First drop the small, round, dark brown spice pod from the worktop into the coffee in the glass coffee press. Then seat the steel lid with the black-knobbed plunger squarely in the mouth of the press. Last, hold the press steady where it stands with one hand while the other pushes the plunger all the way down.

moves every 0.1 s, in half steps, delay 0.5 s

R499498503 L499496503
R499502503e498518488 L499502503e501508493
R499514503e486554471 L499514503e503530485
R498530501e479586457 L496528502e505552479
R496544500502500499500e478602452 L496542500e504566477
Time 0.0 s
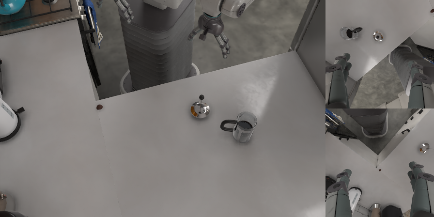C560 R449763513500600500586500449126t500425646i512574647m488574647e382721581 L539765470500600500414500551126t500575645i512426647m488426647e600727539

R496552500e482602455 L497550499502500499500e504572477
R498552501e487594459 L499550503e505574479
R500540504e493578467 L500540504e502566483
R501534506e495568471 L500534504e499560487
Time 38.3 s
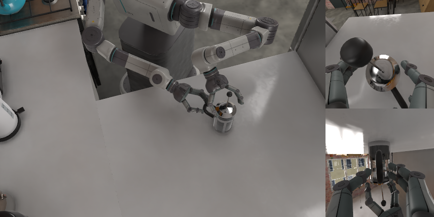C560 R539850455584524451551500586036t500473645i512526647m488526647e412834540 L562829440545565439412520457096t500557645i512444647m488444647e609813531

R501498502t500504500i500495500m500495500 L500494500t500494499i500512492m500511494
Rt500504500i500495500m500495500 Lt500496498i500512486m500512488
Rt500504500i500495500m500495500 L499494503t500496495i500511486m500512485
Rt500504500i500495500m500495500 Lt500494491i500510491m500510489
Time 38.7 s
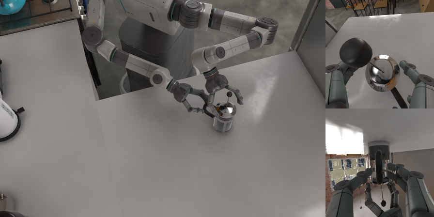C560 R540850455584524451551500586030t500476645i512523647m488523647e412834540 L562829440545565439412520457087t500552645i512448647m488448647e609813531

Rt500504500i500495500m500495500 Lt500491488i500510497m500510495
Rt500504500i500495500m500495500 Lt500489489i500503499m500508498
Rt500499500i500499500m500495500 Lt500491493i500505500
Rt500503499i500497499m500498499 Lt500493497m500503500
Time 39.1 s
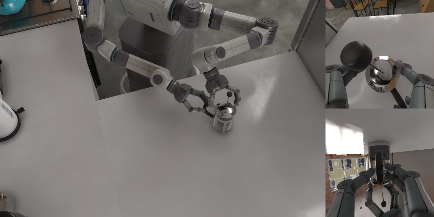C560 R540851454584524451551500586019t500481645i512517647m488517647e413834540 L562828440545565439412520457062t500544644i512465637m488464639e609813531

Rt500509496i500493497m500494497 Lt500495499
Rt500515494i500489496m500491496 Lt500495500
Rt500516493i500488495m500489495 Lt500502501i500502499m500502499
Rt500515494 Lt500498501i500500499m500501500
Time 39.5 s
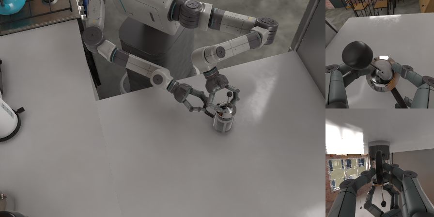C560 R540850455584524451551500586013t500483646i512514647m488512647e413834540 L562828440545565439412520457039t500531630i512474631m488476630e609813531

Lt500498500i500499500
Li500499500m500499500
L499500503
L499502503
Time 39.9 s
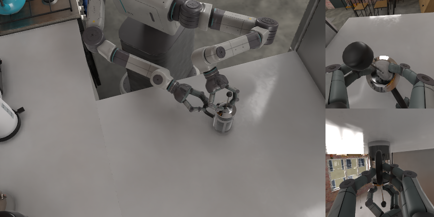C560 R540851454584524451551500586010t500485645i512513647m488512646e413834540 L562828440545565439412520457031t500526629i512477631m488477631e609813531

L499504503
L499504503e497504495
L499506503e498504496
L499508503e498504496
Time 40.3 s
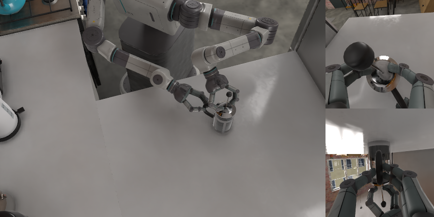C560 R540851455584524451551500586010t500485645i512512647m488511646e413834540 L562828440545565439412520457030t500524630i512477630m488477631e609813531

L499512503
L501512502
L501514502
L503512501
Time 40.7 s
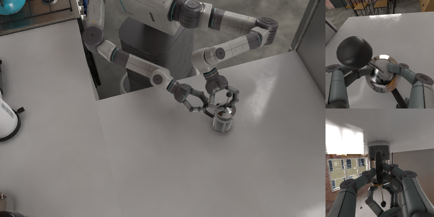C560 R540851455584524451551500586009t500485645i512512647m488511646e413834540 L562830440545565439412520456030t500524630i512477630m488477630e609813531

L503512501502500499500t500501501m500501501
hold
Lt500500501i500501500m500500501
L503512501t500498500i500503499m500502500
